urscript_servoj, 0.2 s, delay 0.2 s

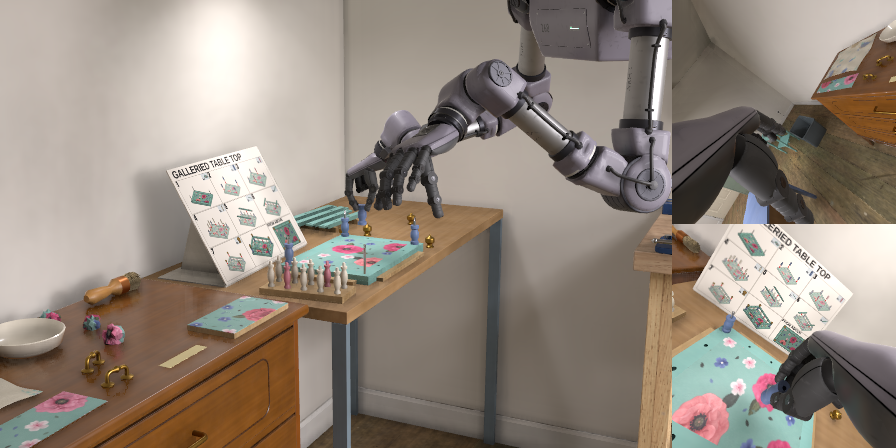R joints -25 36 104 -1 -55 63, 348 -503 148, 0 0 -100, 77 -64 1, 13, tips 15 31 124, 21 59 125, 5 60 126, -12 43 56, -28 40 51. L joints 0 8 130 155 87 -164, 465 288 316, 12 34 -93, -88 -40 -26, 96, tips 15 12 123, 26 -105 124, 5 -106 125, -16 -106 122, -40 -102 103. Torso joints 667. Base. Camera 866 1571 604, -21 -95 -23, -98 22 -1
servoj([-0.4414, 0.6266, 1.8222, -0.0110, -0.9560, 1.0922]) # right
rq_move(220) # right
set_thumb([0.015, 0.031, 0.124]) # right
set_index([0.021, 0.059, 0.125]) # right
set_middle([0.005, 0.060, 0.126]) # right
set_ring([-0.012, 0.043, 0.056]) # right
set_little([-0.028, 0.040, 0.051]) # right
servoj([0.0006, 0.1384, 2.2688, 2.7020, 1.5146, -2.8650]) # left
rq_move(0) # left
set_thumb([0.015, 0.012, 0.123]) # left
set_index([0.026, -0.105, 0.124]) # left
set_middle([0.005, -0.106, 0.125]) # left
set_ring([-0.016, -0.106, 0.122]) # left
set_little([-0.040, -0.102, 0.103]) # left
set_torso([0.667])
set_base([0.000, 0.000, 0.0000])

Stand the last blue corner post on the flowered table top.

servoj([-0.3723, 0.3949, 1.9851, -0.0214, -1.0583, 0.6857]) # right
rq_move(255) # right
set_thumb([0.015, 0.041, 0.121]) # right
set_index([0.021, 0.055, 0.124]) # right
set_middle([0.005, 0.053, 0.123]) # right
set_little([-0.027, 0.040, 0.051]) # right
servoj([0.0006, 0.1392, 2.2689, 2.7034, 1.5151, -2.8644]) # left
